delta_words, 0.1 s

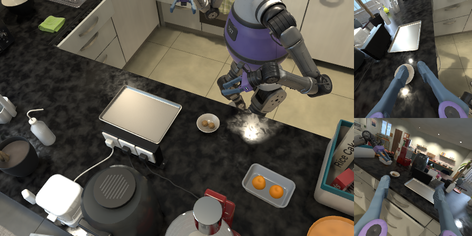R -63 939 1335, -8 7 -99, -99 -12 7, 100. L 118 1041 876, -83 54 12, 20 9 98, 22. Camera 1232, -8 81 57, 100 10 0

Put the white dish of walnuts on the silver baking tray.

L left 13 down 24 away 3 tipnear 7 ccw 2 tipright 5
